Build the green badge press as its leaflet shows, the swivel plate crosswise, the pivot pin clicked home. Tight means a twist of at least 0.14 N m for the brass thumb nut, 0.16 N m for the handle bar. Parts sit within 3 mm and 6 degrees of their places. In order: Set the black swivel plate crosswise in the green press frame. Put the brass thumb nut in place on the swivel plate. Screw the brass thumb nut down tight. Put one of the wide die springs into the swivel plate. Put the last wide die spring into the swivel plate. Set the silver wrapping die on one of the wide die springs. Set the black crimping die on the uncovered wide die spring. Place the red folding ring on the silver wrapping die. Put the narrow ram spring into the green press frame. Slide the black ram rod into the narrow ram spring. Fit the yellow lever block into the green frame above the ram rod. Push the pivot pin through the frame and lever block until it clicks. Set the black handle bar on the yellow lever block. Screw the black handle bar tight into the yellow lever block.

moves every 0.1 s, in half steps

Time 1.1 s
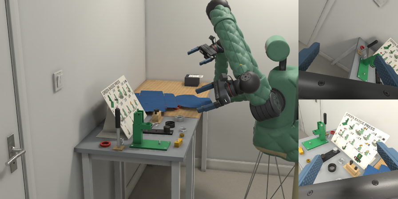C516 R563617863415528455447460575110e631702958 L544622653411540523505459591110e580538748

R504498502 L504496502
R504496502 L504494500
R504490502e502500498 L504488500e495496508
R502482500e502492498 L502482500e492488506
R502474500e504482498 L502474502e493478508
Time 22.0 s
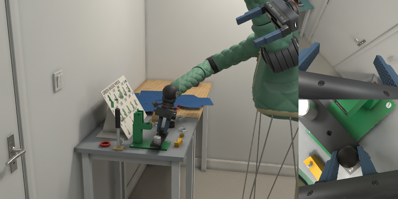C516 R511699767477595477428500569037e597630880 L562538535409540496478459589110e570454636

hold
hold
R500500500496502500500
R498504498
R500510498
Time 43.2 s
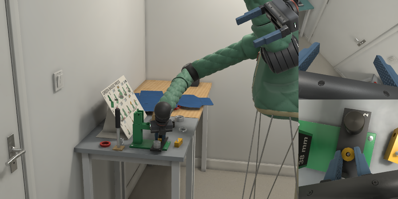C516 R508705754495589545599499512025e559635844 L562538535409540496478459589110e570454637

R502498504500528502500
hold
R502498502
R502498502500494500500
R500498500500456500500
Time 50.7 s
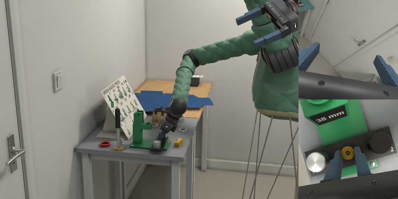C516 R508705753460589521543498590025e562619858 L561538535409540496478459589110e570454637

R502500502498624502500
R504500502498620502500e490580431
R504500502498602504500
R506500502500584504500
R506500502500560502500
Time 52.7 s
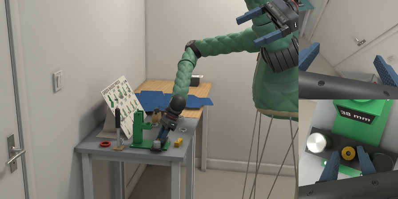C516 R508705753458589484463499593036e566602869 L562538535409540496478459589110e570454636

R502496500498406498500e472392496
R502496498498420498500e452384471
R502496498498424498465
R500496502498448498500e440396440 Le489504511
R498496502498476500500
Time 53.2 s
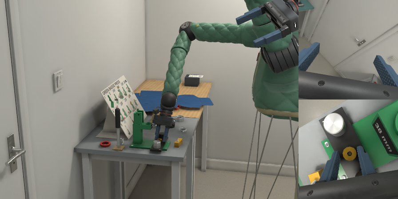C516 R508705752479589460412500547028e556574863 L562538535409540496478459589110e570454636

hold
R504498500500502498500
R506498500500522498500
R504498498500550500500e541594540
R504498500500572500500
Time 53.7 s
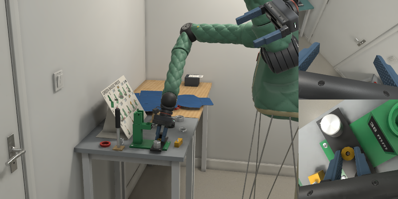C516 R508705753474589464419499558025e560581867 L562538535409540496478459589110e570454636

R504498500498582498500e539614522
R502498498498592498500e524606502
R502498498498602500500e507602480
R502498498496614500500e491600458
R502498498496622500500
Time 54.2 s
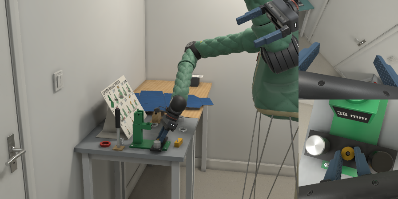C516 R508705753455589497490498599025e565608866 L562538535409540496478459589110e570454636

R500498500496626500500e474592432
R502498500496626502500
R502498502496628504500e481588423
R502498502498626504500
R504498502498610502500
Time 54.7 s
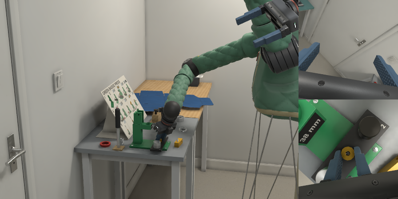C516 R508705753473589537579498562025e560631849 L562538535409540496478459589110e570453636

R504498502498590504500e503562454
R504498502500570504500
R504498502500550502511
R504498502500528502500
hold
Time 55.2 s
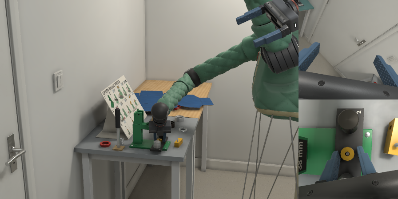C516 R508705753501589546600499500036e562641841 L562538535409540496478459589110e570453637

hold
R500498500500492500500
R500498502500450500500
R500498502498404500500
R500496502498380500500e492416559
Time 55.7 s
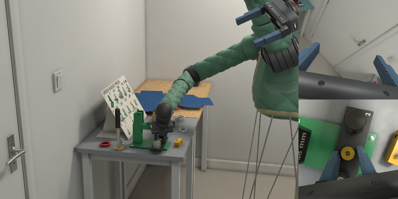C516 R508706753491589545598499522036e561636845 L561538535409540496478459589110e570454637

R502496500500376500500
R502496500500376500500
R502498500498374500500e523416573
R500496500498374498500
R500496500498374498500e524406565
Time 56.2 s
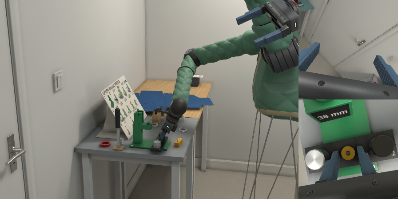C516 R508705753455589507512499599036e564614863 L562538535409540496478459589110e570454636

R502498498498384498500e515408549
R502496500496390500500e500396532
R504496500496402500500
R502496500498412498500e461386484
R502496498500422498500
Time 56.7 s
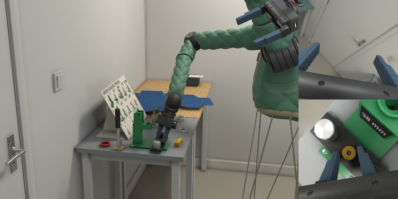C516 R508706752469589468428500569036e563589869 L562538535409540496478459589110e570454636

R498494500498436498500e432380440
R500496502498464498500
hold
R504498502
hold
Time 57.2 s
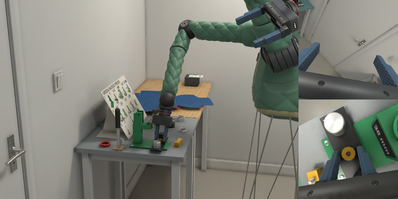C516 R508705753480589459410501545036e556573863 L562538535409540496478459589110e570453636

R502498502500500500465
R502498500
hold
hold
R504498498500512500500
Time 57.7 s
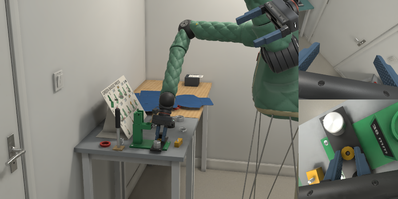C516 R508705753480589459410501544025e556573862 L562538535409540496478459589110e570453636

R504498496500538500500e532574532
R504498496500564500500e547608541
R502498498498576500500
R502498496496586500500e533612510
R500498496496598500500e517608489
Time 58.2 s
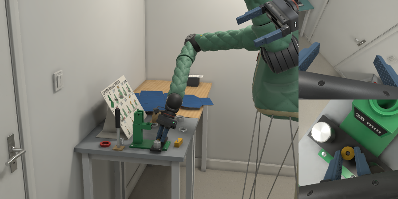C516 R508705753464590474440499580025e566597870 L562538535409540496478459589110e570454636

R498498496496608500500e500600470
R498498496496618500500e487602449
R498498498494622502500e478594437
R498498498494624502500
R498498500496626504500e479590425
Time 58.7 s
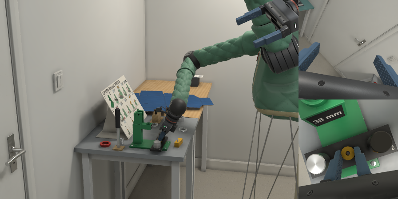C516 R508705753459589517536499593025e563621858 L562538535409540496478459589110e570454636

R498498502496626504500
R498498502496616504500e494576436
R498498502498602504500
R498498502498576504500
R500498504500556504512
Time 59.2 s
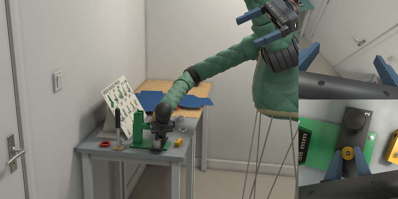C516 R508705753494589544599499515025e562639843 L562538535409540496478459589110e570453637

R500498504500536504500
hold
hold
hold
R500498500500470502500
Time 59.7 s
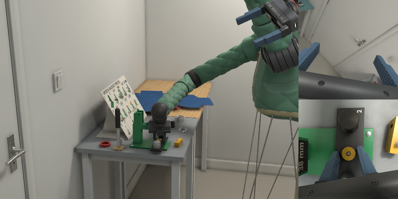C516 R508705753500589545600500499037e562643841 L562538535409540496478459589110e570454637

R500498500500422502500
R502496502500388500500e489424553
R502496502500376500500
R502496500500376500500e508416568
R502496500500374500500
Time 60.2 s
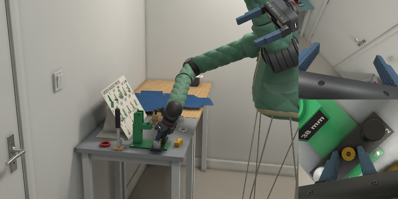C516 R507706753467589532570500571037e562625855 L562538535409540496478459589110e570454637

R502496500500374500500e525412573
R502498500500374498500
R502498498500380498500e518408555
R504498500498386500500e504400538
R502496500498398500500
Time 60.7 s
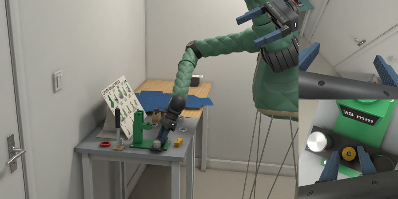C516 R508706753458589482459499591037e567602870 L562538535409540496478459589110e570454636

R502496500498410498500e470392496
R502496498498420498500e448384467
R500496500498428498464
R498494502500452500500
R498494502500482500500
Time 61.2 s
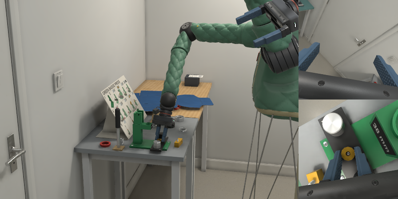C516 R508706753478589460411499546025e557576864 L561538535409540496478459589110e570454636

hold
R504496502500504498500
R504496500500526498500
R502496500500554500500e542594537
R502496500498572500500e548612535
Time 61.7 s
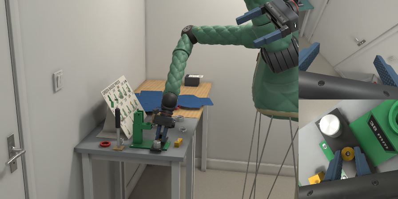C516 R508706753472589465420499560025e562584868 L562538535409540496478459589110e570454636

R502496500496584500500e537610516
R500496500496594500500
R500496498496604500500e506602476
R500496500496612500500e489594455
R500496500496622500500e478592439
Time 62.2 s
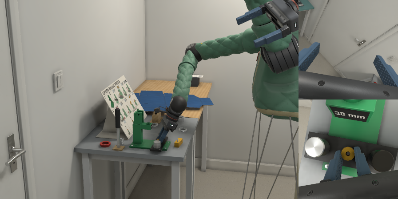C516 R507705753455589494484498599025e566611866 L562538535409540496478459589110e570453636

R500496500496626502500e475594429
R500498500496626502500e477590425
R500498502496626504500
R502498502496622504500e484570431
R502498502498604504500e476534443
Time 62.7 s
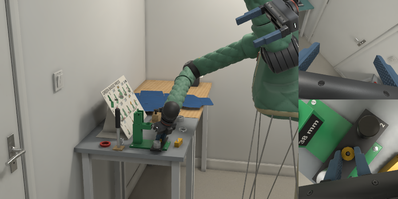C516 R508705753478589539587499550025e561633848 L562538535409540496478459589110e570453637

R502498502500588504500
R502498502500564504500e496530470
R502498502500546502511
R502498502500524502500
hold
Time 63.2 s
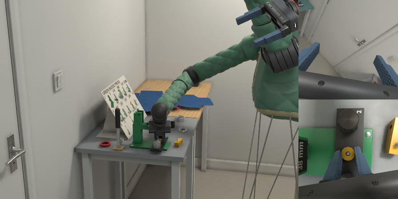C516 R508705753501589545600499500026e560639842 L562538535409540496478459589110e570453637

hold
R502498500500484502500
R500498500500440500500
R500496502500398500500e489432541
R500496502500378500500
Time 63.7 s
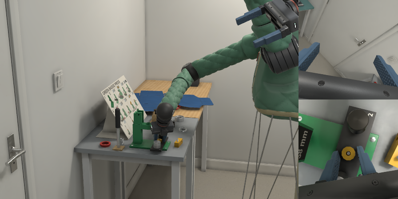C516 R507706753483589543593500537036e559631846 L562538535409540496478459589110e570454637

R502496500498376500500e506418564
R502496500498374500500
R500496500500376500500e522416569
R502498500500378500500e524412565
R502498500500376500500
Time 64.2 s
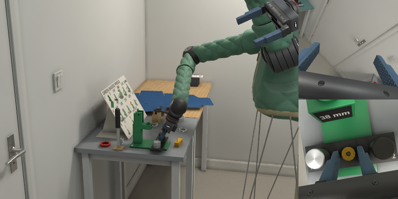C516 R507705753454589504508499600036e563610863 L562538535409540496478459589110e570453636

R502498500498384498500e511404541
R502496498498388498500e489388519
R502494498498404498500
R502496500498420498500e456388471
R502496500498428498500e434372438 Le488504507
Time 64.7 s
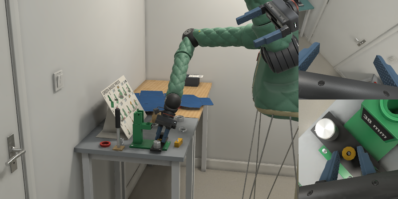C516 R508706753467589469430499571036e560583867 L562538535409540496478459589110e570453636

R500496502500444500500
R498496502500470500500
R500498502500492498500
hold
R504496502
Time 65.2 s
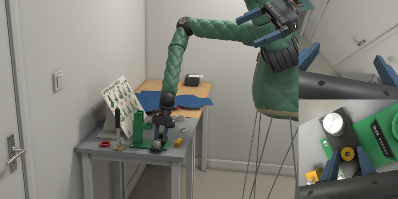C516 R507705753479589460411500545036e553568859 L562538535409540496478459589110e570453636

R504498500500500500464
hold
R502498500
hold
R502498498500512500500
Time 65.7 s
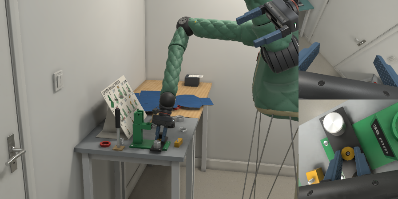C516 R508705753480589459411500545025e553568859 L562538535409540496478459589110e570453636

R502498498500538500500e535578542 Le489506511
R502498500500558500500
R502498500498568500500e547610541
R500498500498580500500
R500498498498594500500e518604497
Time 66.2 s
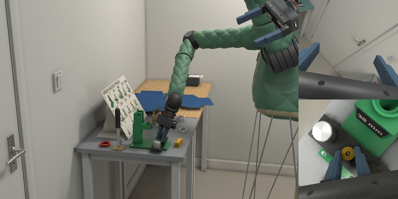C516 R508705753462589476443498582025e564593869 L562538535409540496478459589110e570454636

R500498500496608500500e504604476
R500498500496616500500e489596459
R500498502496622500500e480596441
R500498502496624502500e476592431
R500498502496626502500e479590429
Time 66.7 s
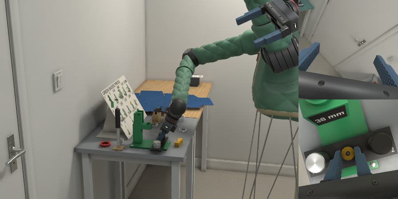C516 R508705753460589521542498591025e561617858 L562538535409540496478459589110e570454636

R502498504496626504500
R502498504498620504500e494582436
R504500504500604504500
R504500504500584502500
R504500504500560502500
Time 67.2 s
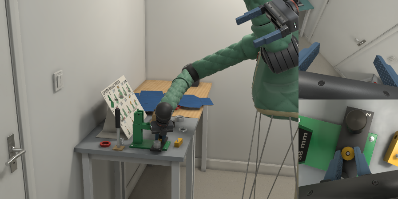C516 R508705753493589545598499517025e560636844 L562538535409540496478459589110e570453637

R504500504500540502512
R504498504500520502500
hold
hold
hold
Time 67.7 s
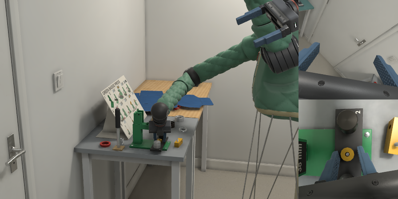C516 R508705754501589545600499499037e561640842 L562538535409540496478459589110e570454637

hold
R500498500500478500500
R500498500500430500500e486450525
R500498502500392500500
R500496502498378500500
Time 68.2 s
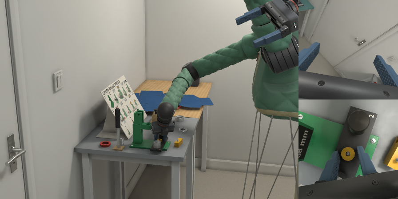C516 R508706753487589544595499530037e559631847 L561538535409540496478459589110e570454636

R502496500498374500500e508418566
R502496500498374500500
R500498498498374500500e522414569
R500498498498376500500e524412565
R502496498498378500500e520408555
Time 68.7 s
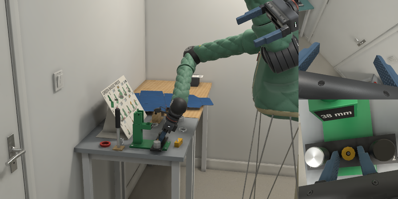C516 R507706753455589502503499600037e564610864 L562538535409540496478459589110e570454636

R504498500498384500500e509402540
R502496500498392500500
R502496500498406500500e469390492
R502498500498422498500
R502496498498428498464e430368434 Le491504511
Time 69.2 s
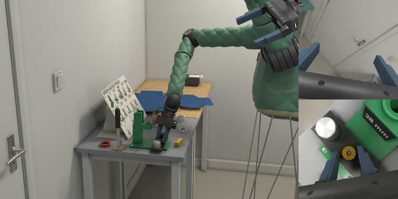C516 R508706753470589466424499565037e561584867 L562538535409540496478459589110e570454636

R498494500498446498500
hold
R504494500
hold
R504494500500516500500
